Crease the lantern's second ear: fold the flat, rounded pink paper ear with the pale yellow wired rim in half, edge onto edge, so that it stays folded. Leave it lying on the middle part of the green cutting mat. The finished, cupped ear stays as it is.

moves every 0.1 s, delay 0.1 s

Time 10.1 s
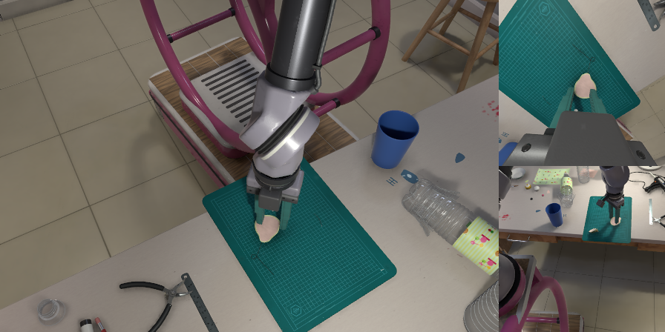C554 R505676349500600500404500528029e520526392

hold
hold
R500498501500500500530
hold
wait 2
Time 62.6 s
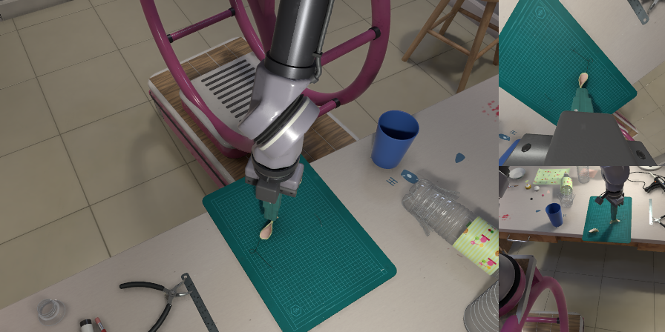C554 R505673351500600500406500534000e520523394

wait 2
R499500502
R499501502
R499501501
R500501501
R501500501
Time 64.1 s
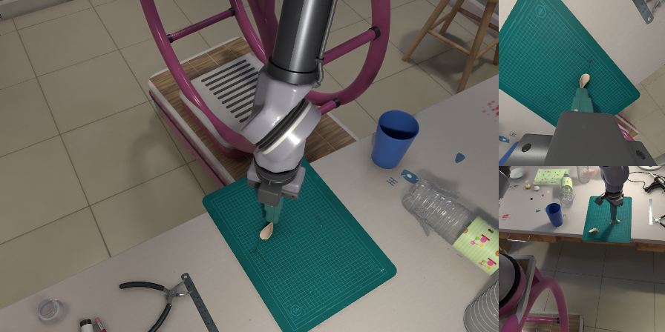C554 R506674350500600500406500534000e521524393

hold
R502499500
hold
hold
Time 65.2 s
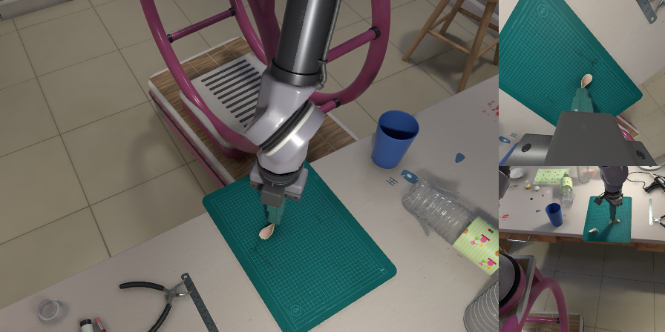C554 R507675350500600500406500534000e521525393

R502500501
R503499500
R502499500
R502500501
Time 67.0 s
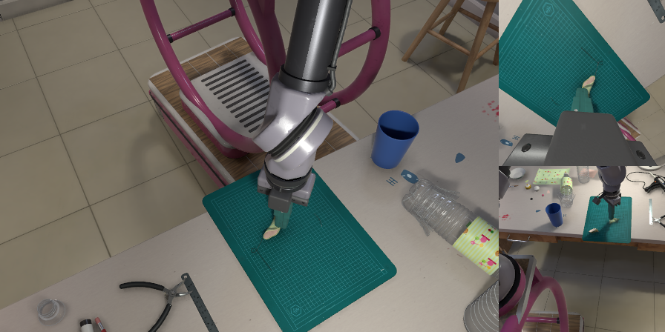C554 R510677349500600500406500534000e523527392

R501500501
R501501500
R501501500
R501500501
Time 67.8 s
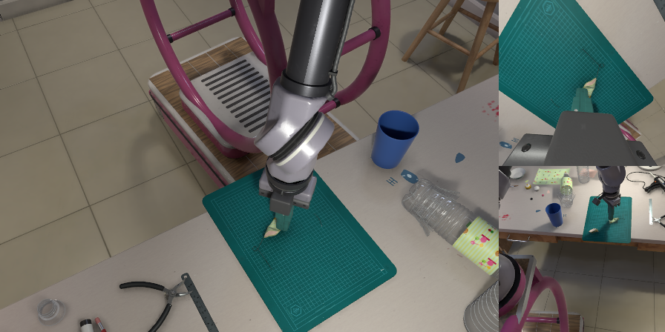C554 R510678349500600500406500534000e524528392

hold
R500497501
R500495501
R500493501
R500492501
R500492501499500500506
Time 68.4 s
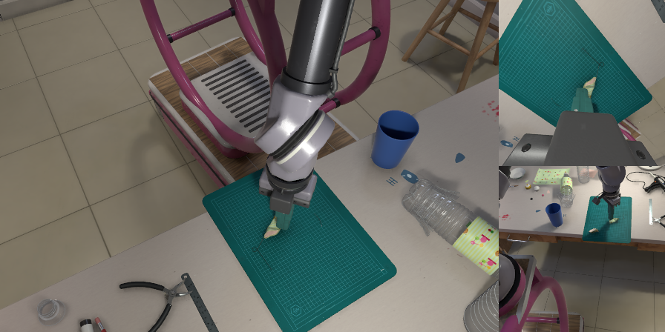C554 R510677349500600500406500534000e524527392

R500495501499502500500
R500497501500505500500
R501497501500509500500
R501497501500513500506
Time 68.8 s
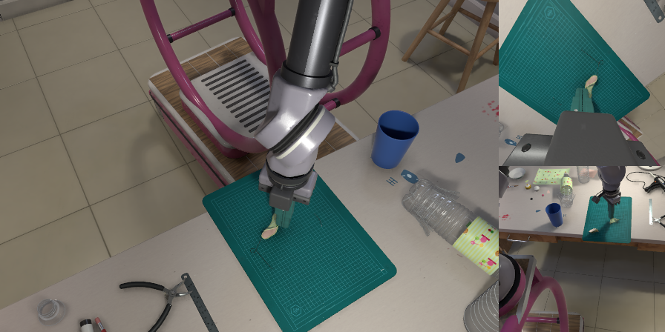C554 R510675349500600500407500538002e524525393

R500497502500516500500
R499497502500519500503
R499496501500520500500
R500496501500519500500
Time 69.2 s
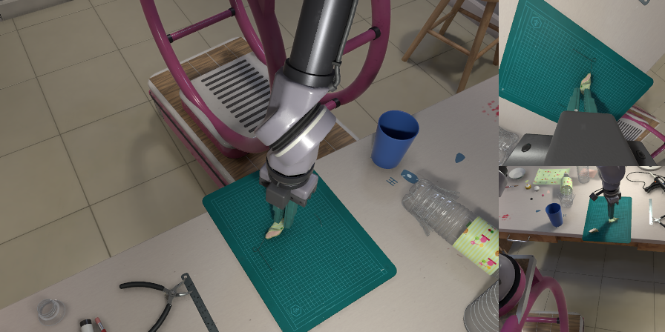C554 R510674349500600500418500558008e527525393

R499497501500519500500
R499497501500519500505
R499497501500519500500
R499497501500519500500
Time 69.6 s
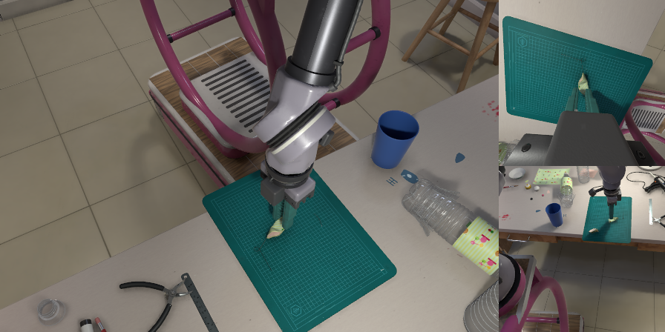C554 R510673349500600500438500579013e531526394

R499497501500519500500
R499497501500519500504
R498497502500519500500
R499497501500519500500
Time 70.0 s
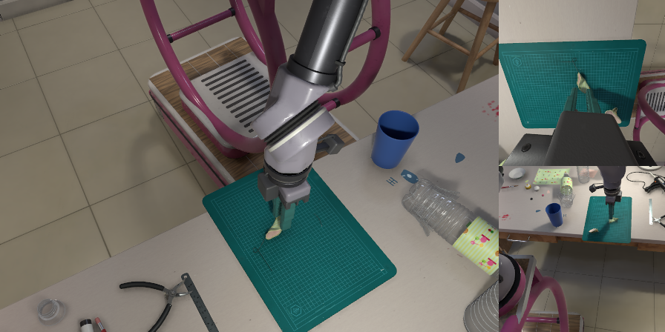C554 R509673349500600500464500593017e535527394

R498498501500519500500
R498498501500519500505
R498498501499520500500
R498499501500519500500
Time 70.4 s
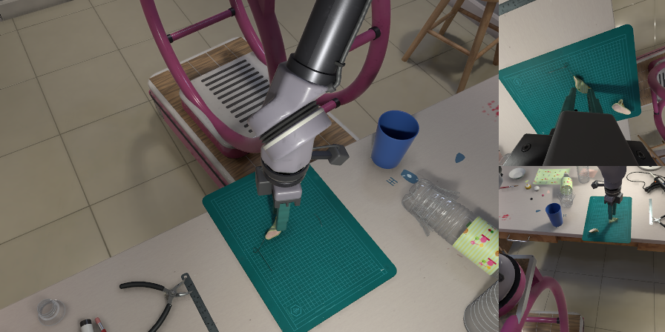C554 R508672349500600500492500600022e539528395

R497499502500519500500
R499499501500519500504
R499499501500517500500
R499500501500515500500
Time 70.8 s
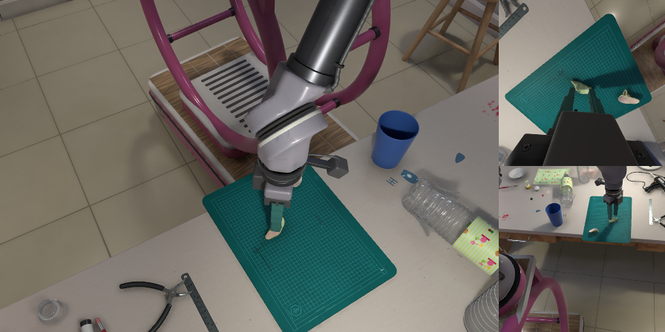C554 R508672349501600500521500598026e542530395

R499500501500511500500
R501499501500506500500
R500499501499503501500
hold
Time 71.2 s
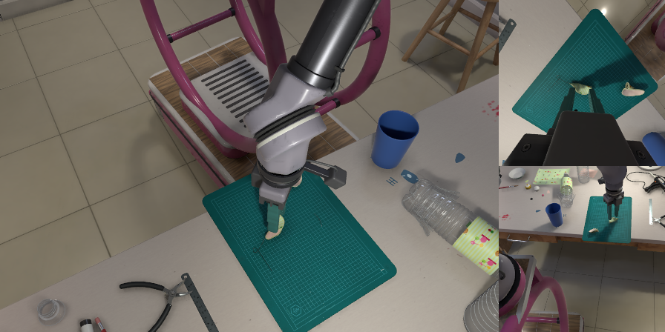C554 R507673349501600500537499593026e544532395

R500498502500500500500
hold
hold
R500499501500501500500
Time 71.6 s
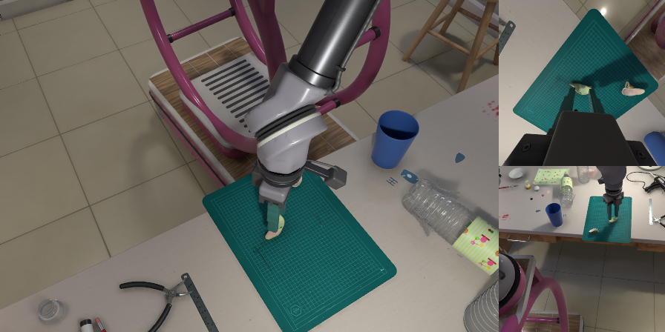C554 R507673349500600500538500593026e545532395

R499500502500506500500
R498501503500510500500
R498501503500511500500
R499502502499510500500
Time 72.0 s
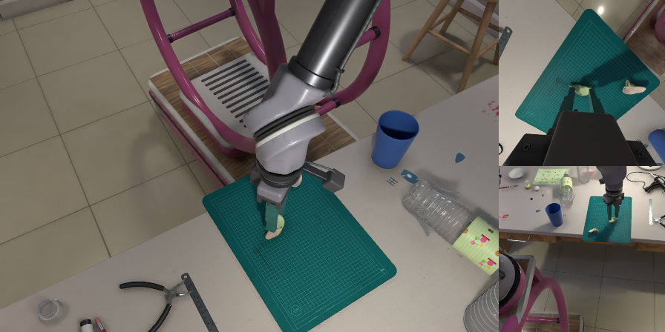C554 R507674349500600500545500589026e545533395

R499502502499506500500
R500502502
hold
R501500501
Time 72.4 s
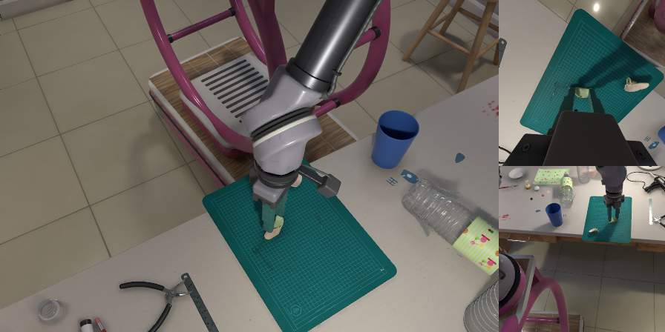C554 R506675350500600499553500585026e546535395

R501500501
R501500501
R501500501
R501500501
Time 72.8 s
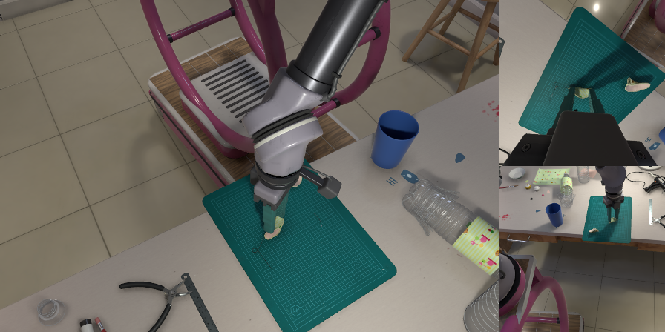C554 R507676350500600499553500585026e546535395

R501500501
R501500501
R502500501
R502501501
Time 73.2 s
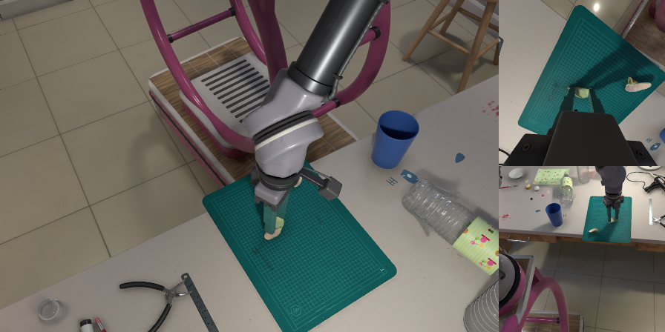C554 R507676349500600499553500585026e546536395

R501501501
R501501501
R501501501
R501501501
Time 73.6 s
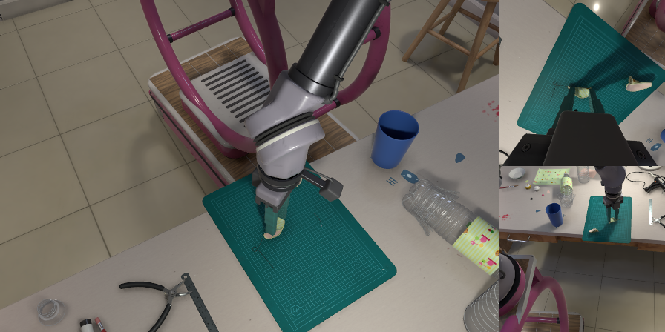C554 R507677349500600499553500585026e546536395

hold
R500500501
Re504504500
hold
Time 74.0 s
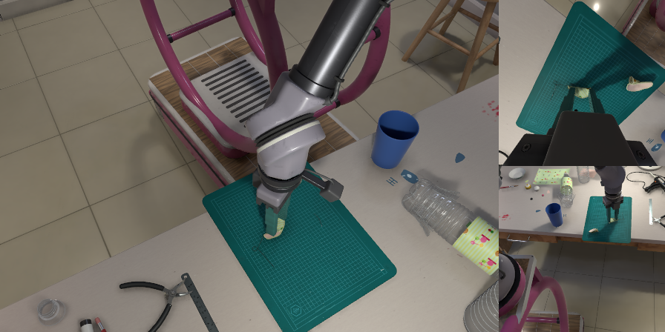C554 R507677349500600499553500585026e546537395

hold
hold
R500500501500498500500
R500501501500496500500
R500501501500496500500
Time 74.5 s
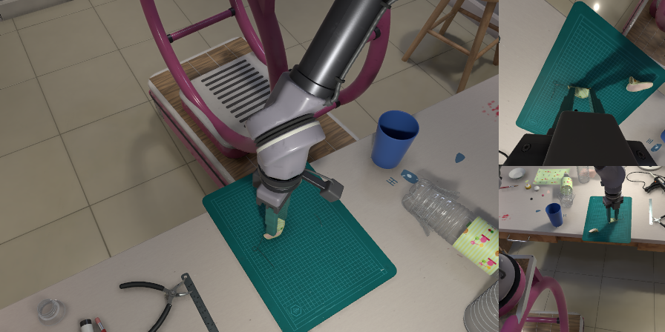C554 R507677349500600500552500585026e547537395

R501501501500496500500
R501502501500496501500
R500502501500497501500
R501502501500498500500
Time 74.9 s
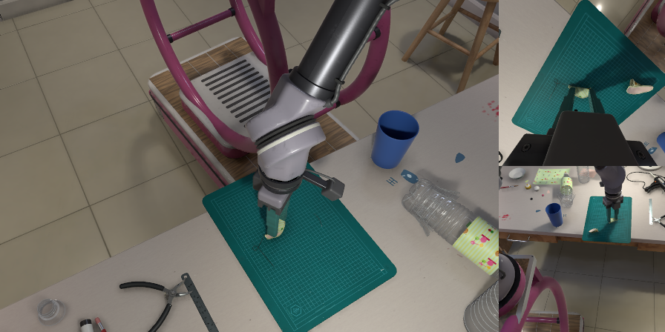C554 R508678349500600500547500588026e547537394

R500502501
R500503501
hold
R500503501
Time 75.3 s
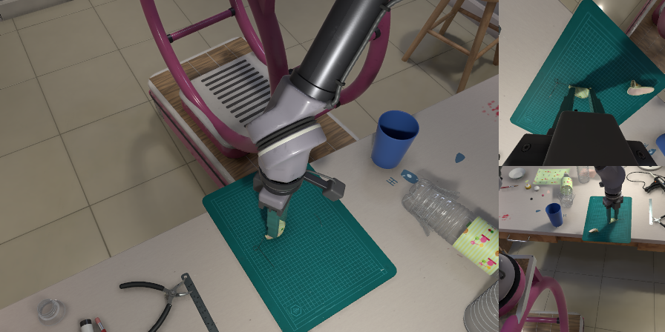C554 R508678349500600500546500589026e547538394

R500504502
hold
R500504502
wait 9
R499503502
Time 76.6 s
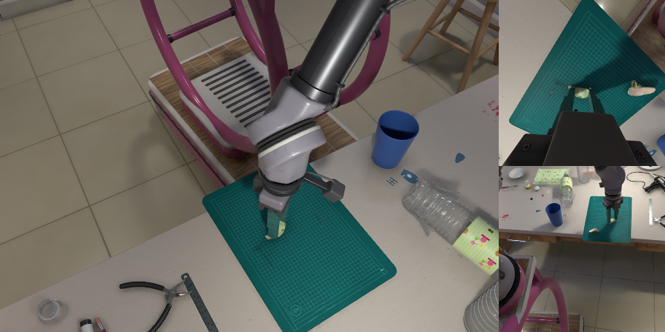C554 R508679349500600500546500589026e546538394

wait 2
R500501502
R500499501
R500498501
R500497501
R500496501
R500495501
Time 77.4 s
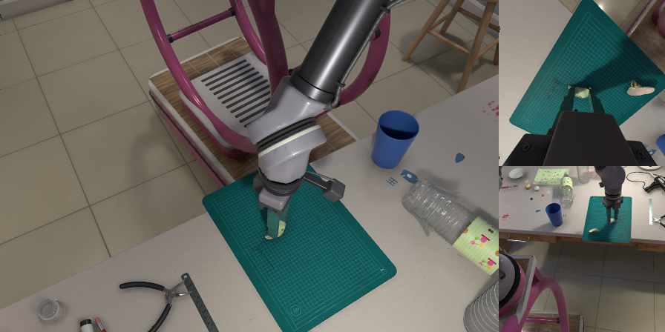C554 R508679349500600500546500589026e547538394

R500494501
R500494501
R499493501500501500500
R498492501500502500500
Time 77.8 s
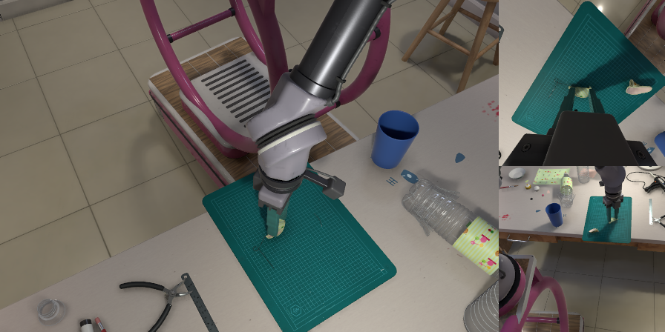C554 R507677349500600500546500589026e547536395

R497493501500503500500
R496494500499504500500
R496495500499505500500
R497496501500504500500
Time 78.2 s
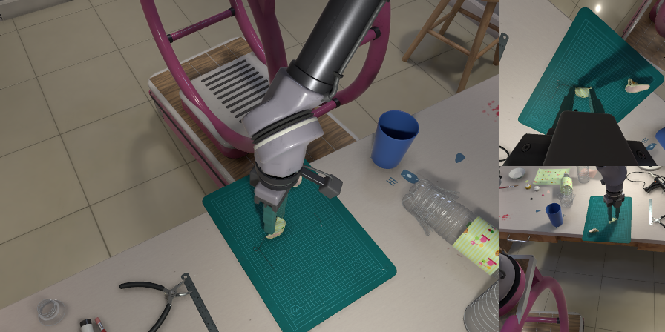C554 R506675349500600499550500586026e547535395

R499498502500502500500
R500498501500501500500
hold
hold
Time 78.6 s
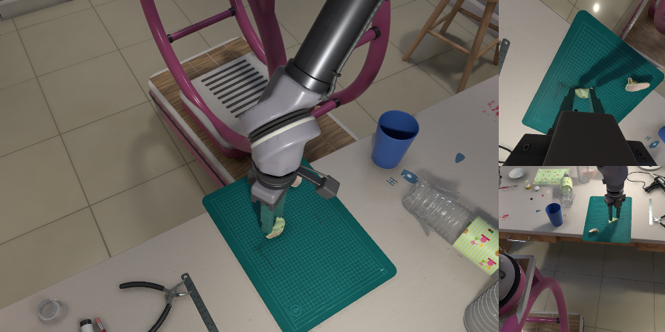C554 R505674349500600500553500585026e547535395

R501499501500500500497
R500500500500501500496
R500500499500502500500
R500501499500502500500
R501502499499502500500
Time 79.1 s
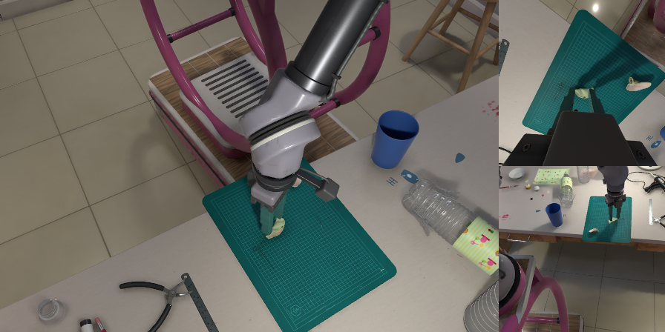C554 R505675348500600500554500584024e547536395

R500502499499502500497
R500502500
R500502501500500500497
R501502501
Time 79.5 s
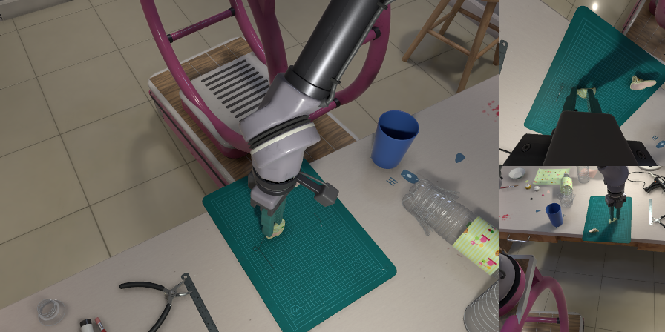C554 R506676347500600500556500583019e547538394

R501501501500500500497
R501500501
R501500501
R501500501
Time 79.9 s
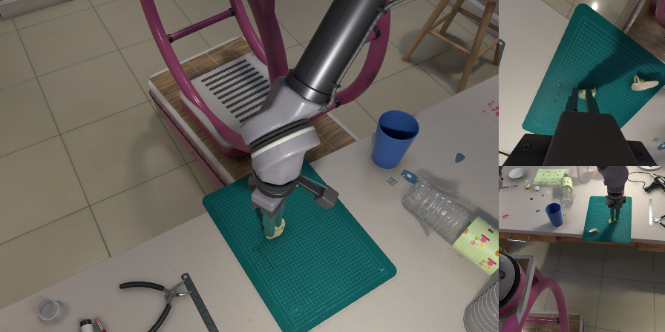C554 R506678347500600500556500583013e547539394

R501500500
R501500500
R501501501
hold
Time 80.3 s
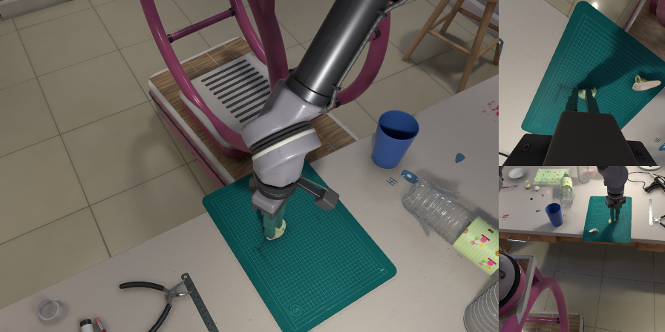C554 R506678347501600500556500583013e547540394

R500500501500500500497
R500500501500500500508
R500501501
hold
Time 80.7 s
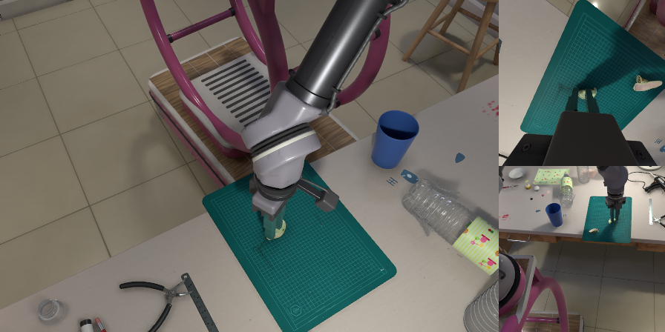C554 R506679347501600500556500583013e547540394

R500501501
hold
hold
R500501501
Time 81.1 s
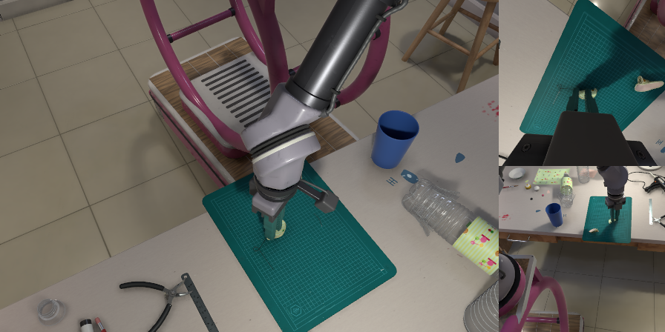C554 R506680347501600500556500583011e547541393

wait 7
R500499502
R500498502
R500496501
R500494501
R501493501
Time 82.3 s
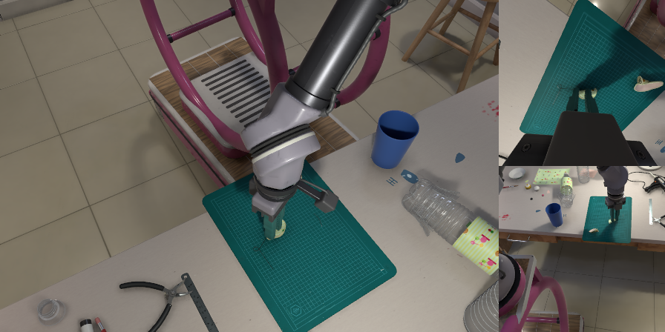C554 R506679347501600500556500583011e547540393

R501493501
R501493502500498500500
R501493503500495500500
R501493505500493500500
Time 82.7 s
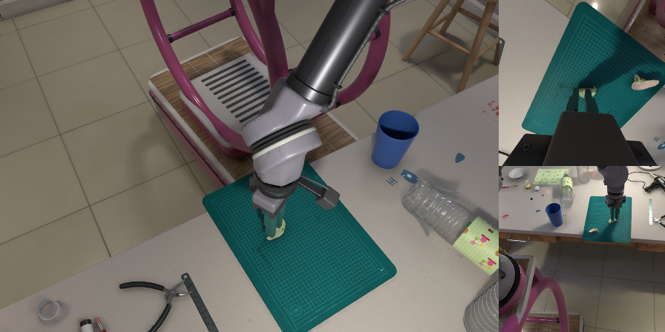C554 R506677347501600500555500583011e547539394

R501493508500492500500
R501495509499491500500
R502496508499491501500
R502497508500493500500
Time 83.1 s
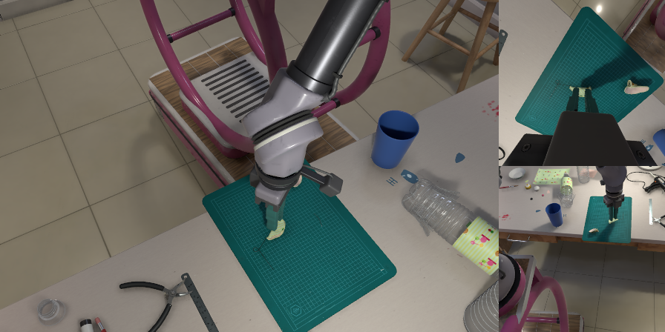C554 R507675349501600500545500589011e546535395

R502498507500495500500
R499498504500497500500
hold
R500498501
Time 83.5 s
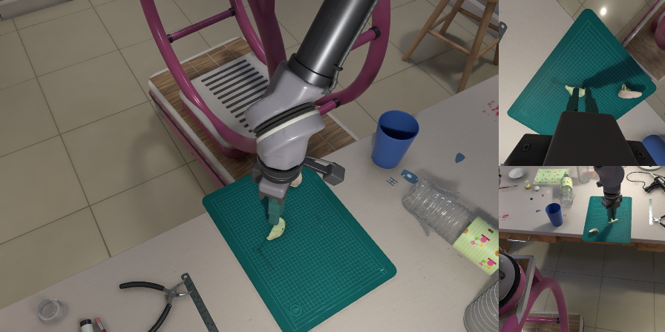C554 R507675352500600500538500593011e545533395

hold
hold
R501500500500498500500
R502502500500497500500
R502503500500497500500
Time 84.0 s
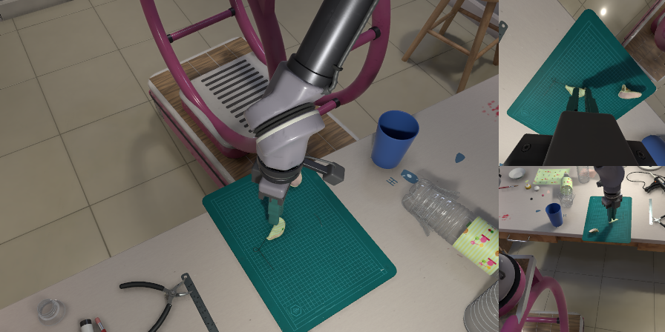C554 R507675352500600500536500593011e545533395

R502502500
R502502500
R501502500
R501501501
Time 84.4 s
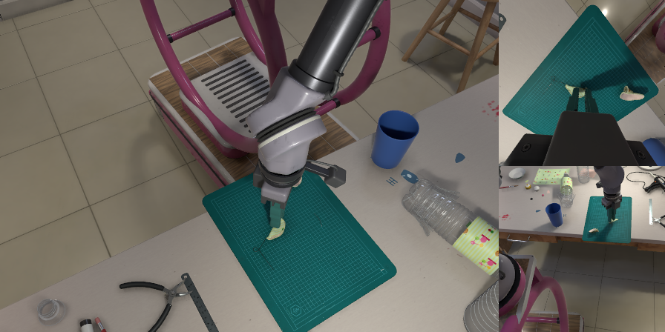C554 R508677351500600500534500594011e545534395

R500501501
R500501501
R500501501
R501500501
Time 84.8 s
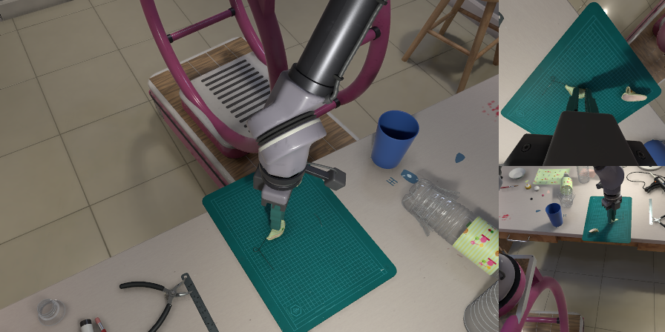C554 R508678351500600500534500594011e545535394

R501500501
R500500502
R500501502
R500501501
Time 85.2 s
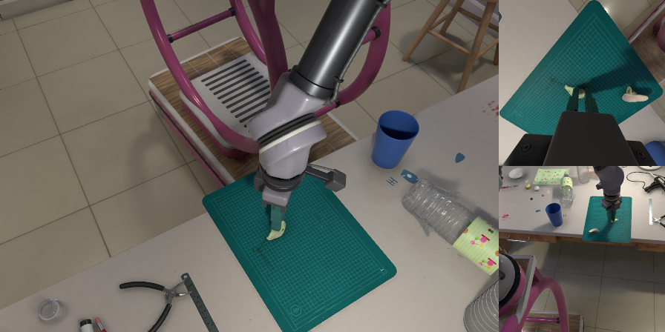C554 R508679351500600500534500594011e544536394

R500501501
R500501501
R500501501
R500501501
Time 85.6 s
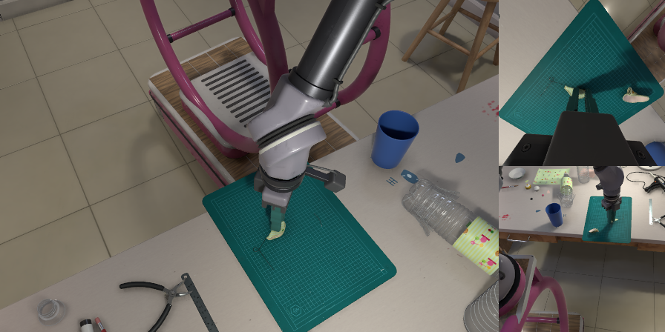C554 R508679351501600500534500594011e544536394

hold
R500501501
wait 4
R500498502
R500495502
R500492501
